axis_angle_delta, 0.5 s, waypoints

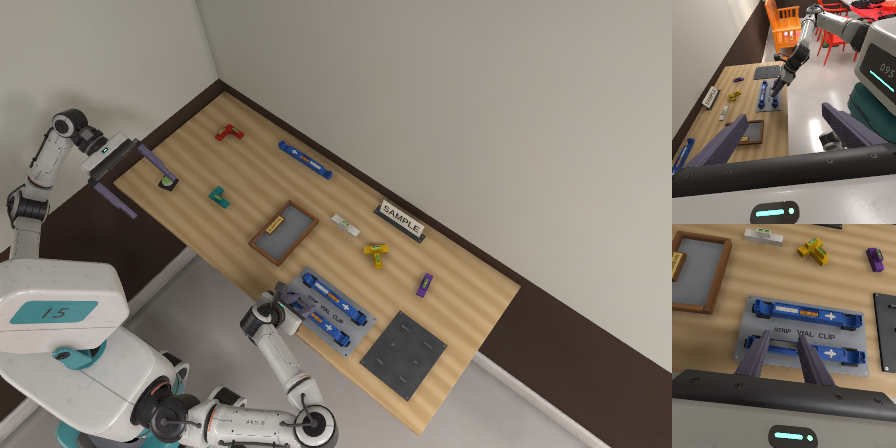R 470 -294 64, 59 -11 -80, -18 -98 0, 47. L 452 126 364, -10 -86 -51, -99 10 2, 128. Base. Camera 95 -633 1439, 41 24 -88, 48 -87 -2

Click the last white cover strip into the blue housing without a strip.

right position: 0.0 0.0 -1.5; gripper: 4.3
left position: 0.0 0.0 0.0
base: 0.0 0.0 0.0
